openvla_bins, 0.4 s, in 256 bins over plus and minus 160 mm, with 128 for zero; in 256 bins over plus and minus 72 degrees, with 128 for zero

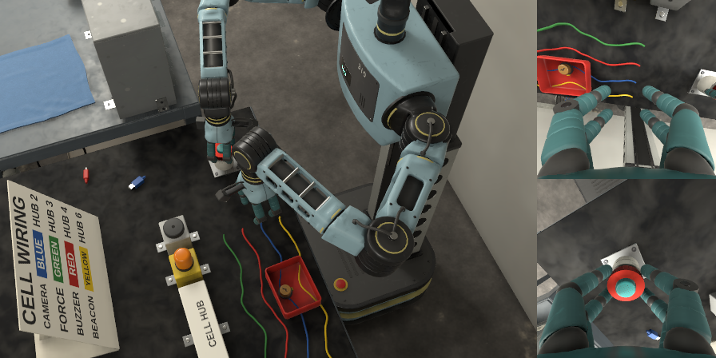R -113 -72 1640, 2 53 85, -9 85 -53, 36, tips 19 -26 131, 19 26 131, -19 26 131, -19 -27 132. L -22 59 1462, 2 53 85, -49 -74 47, 41, tips 19 28 131, 19 -28 132, -19 -28 131, -19 28 131. Base. Camera 2344, -2 -53 -85

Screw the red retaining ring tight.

128 128 128 128 130 131 28 128 138 125 128 113 123 128 113 123 128 143 122 128 128 128 128 128 128 92 128 128 128 128 128 128 128 128 128 128 128 128 128 128 128
